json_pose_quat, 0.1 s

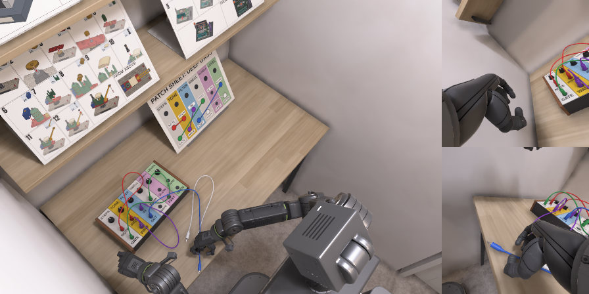R 362 39 839, -24 29 -93, 76 65 0, 13, tips 15 21 90, 14 57 92, 6 36 63, -9 34 55, -18 33 50. L 495 244 1006, 33 9 -94, -91 -25 -34, 12, tips 14 -22 90, 14 -57 92, 5 -37 62, -8 -34 55, -18 -33 50. Base. Camera 154 285 2187, 30 -41 -86, -75 -66 6
{"right": {"position": [0.362, 0.039, 0.839], "rotation": [0.173, -0.411, -0.891, -0.081], "gripper": 0.013, "thumb": [0.015, 0.021, 0.090], "index": [0.014, 0.057, 0.092], "middle": [0.006, 0.036, 0.063], "ring": [-0.009, 0.034, 0.055], "little": [-0.018, 0.033, 0.050]}, "left": {"position": [0.495, 0.244, 1.006], "rotation": [0.136, -0.782, 0.598, -0.106], "gripper": 0.012, "thumb": [0.014, -0.022, 0.090], "index": [0.014, -0.057, 0.092], "middle": [0.005, -0.037, 0.062], "ring": [-0.008, -0.034, 0.055], "little": [-0.018, -0.033, 0.050]}, "base": [0.000, 0.000, 0.000]}

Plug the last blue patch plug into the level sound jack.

{"right": {"position": [0.359, 0.045, 0.834], "rotation": [0.176, -0.415, -0.889, -0.081], "index": [0.014, 0.057, 0.091], "middle": [0.006, 0.036, 0.062], "little": [-0.017, 0.033, 0.049]}, "left": {"thumb": [0.014, -0.022, 0.091]}}
